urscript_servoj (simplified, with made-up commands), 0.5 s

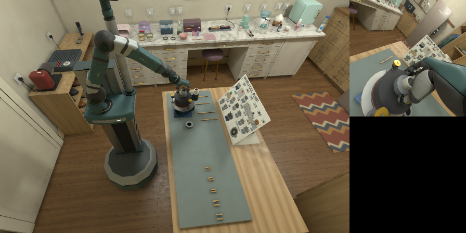R joints -97 20 114 10 0, -21 541 1088, 0 0 -100, -12 99 0, 37, tips 8 11 125, 22 81 126, 6 44 70. Torso joints 720. Base. Camera 852 393 1921, -62 6 -78, 11 99 0
servoj([-1.6921, 0.3407, 1.9810, 0.1731, 0.0001])
rq_move(157)
set_thumb([0.008, 0.011, 0.125])
set_index([0.022, 0.081, 0.126])
set_middle([0.006, 0.044, 0.070])
set_torso([0.720])
set_base([0.000, 0.000, 0.0000])

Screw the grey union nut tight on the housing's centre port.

rq_move(172)
set_thumb([0.015, 0.012, 0.125])
set_index([0.015, 0.075, 0.126])
set_middle([0.006, 0.044, 0.073])
set_base([0.000, 0.000, -0.0001])
